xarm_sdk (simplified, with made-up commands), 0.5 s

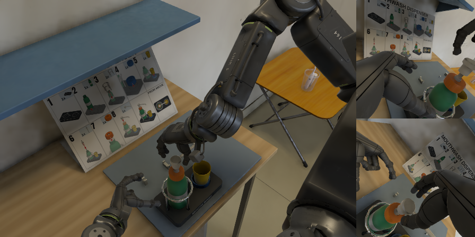R 411 91 236, 1 1 -100, 99 13 1, 44, tips 12 11 105, 21 67 106, 5 68 106, -8 34 51, -18 33 46. L 437 174 166, -27 -84 -47, -95 31 0, 78, tips 13 6 104, 20 -84 106, 5 -85 105, -9 -34 56, -18 -32 50. Base. Camera 121 422 800, 46 -55 -70, -78 -62 -3
right.set_servo_cartesian([411.1, 91.5, 235.7, 179.2, -0.3, 97.5])
right.set_gripper_position(468)
right.move_thumb(12.4, 10.6, 104.9)
right.move_index(20.5, 67.3, 105.6)
right.move_middle(5.1, 67.8, 105.8)
right.move_ring(-8.1, 34.2, 51.4)
right.move_little(-18.3, 33.0, 46.3)
left.set_servo_cartesian([436.8, 174.4, 165.7, -179.5, -61.7, -108.4])
left.set_gripper_position(818)
left.move_thumb(12.6, 5.7, 104.4)
left.move_index(20.0, -84.4, 105.5)
left.move_middle(5.1, -84.6, 105.3)
left.move_ring(-8.7, -33.8, 55.6)
left.move_little(-18.1, -32.5, 50.2)
base.move(0.0, 0.0, 0.0)

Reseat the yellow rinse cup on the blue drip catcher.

right.set_servo_cartesian([451.3, 28.3, 271.7, 180.9, -14.1, 93.7])
right.set_gripper_position(788)
right.move_thumb(12.5, -4.4, 105.0)
right.move_index(19.8, 83.0, 105.7)
right.move_middle(5.2, 83.2, 105.3)
right.move_ring(-8.1, 34.2, 53.4)
right.move_little(-17.4, 33.1, 48.2)
left.set_servo_cartesian([436.5, 173.7, 165.9, -179.4, -61.7, -108.5])
left.set_gripper_position(820)
left.move_thumb(12.7, 5.5, 104.5)
left.move_index(20.0, -85.3, 105.6)
left.move_middle(5.1, -84.3, 105.3)
left.move_ring(-8.8, -33.9, 54.7)
left.move_little(-17.8, -32.4, 50.3)
base.move(0.0, 0.1, 0.0)
